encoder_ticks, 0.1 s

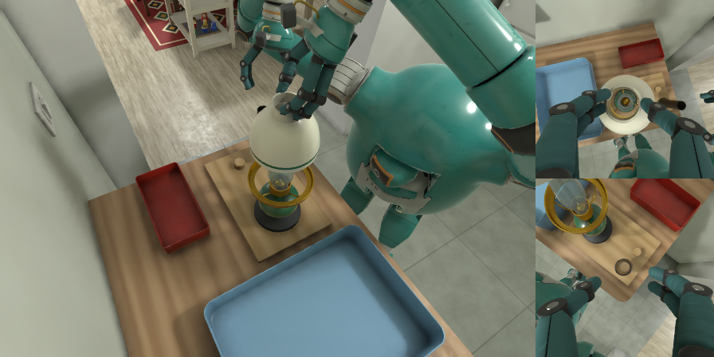R joints -14 93 99 129 -51 115 -53, 238 -364 252, 33 10 -94, 28 -96 0, 65, tips 0 -42 146, 12 41 146, -12 41 147. L joints 155 15 -58 57 -80 100 -46, 386 -211 389, 36 -27 -89, -64 -77 -3, 43, tips 0 30 145, 12 -27 146, -12 -33 147. Torso joints 418. Base. Camera 744 -2 721, -49 -33 -81, -59 80 3
1888,3104,3180,3514,1471,3360,1441,65,0,-42,146,12,41,146,-12,41,147,3816,2223,1390,2699,1137,3189,1523,43,0,30,145,12,-27,146,-12,-33,147,418,0,0,2048

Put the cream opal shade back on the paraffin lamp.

1888,3104,3180,3514,1472,3360,1441,66,0,-42,146,12,41,147,-12,41,147,3781,2248,1367,2851,1099,3145,1610,28,0,15,141,12,-22,145,-12,-15,142,418,0,0,2048
